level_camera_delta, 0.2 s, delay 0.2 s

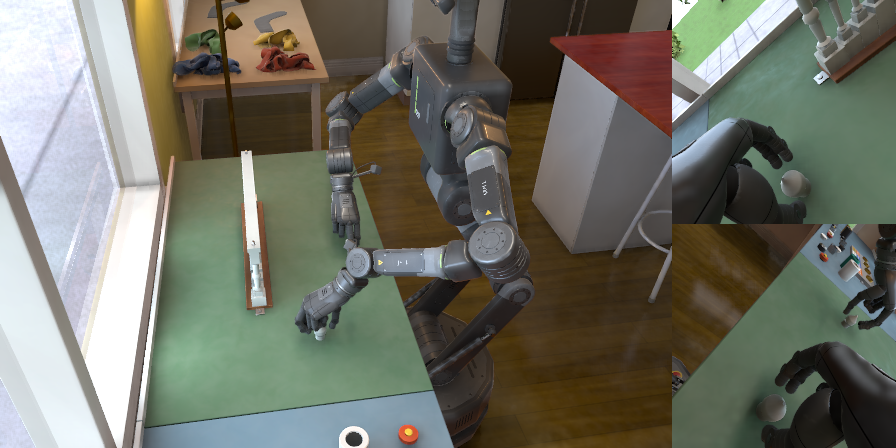R 40 1052 1360, 0 100 0, 16 0 -99, 43, tips 15 18 124, 24 75 125, 6 75 125, -10 40 66, -21 39 59. L -40 1053 1019, 0 100 0, 99 0 15, 43, tips 15 -18 125, 24 -76 125, 7 -76 125, -10 -40 66, -21 -39 60. Base. Camera 1893, 0 59 80, 100 0 0

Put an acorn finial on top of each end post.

R500509500500500500496t500502500i500498500m500498499r499500500l500500501 L499508501500500500491t500495499i500503500m500503500r500499499l500500499 B500500500
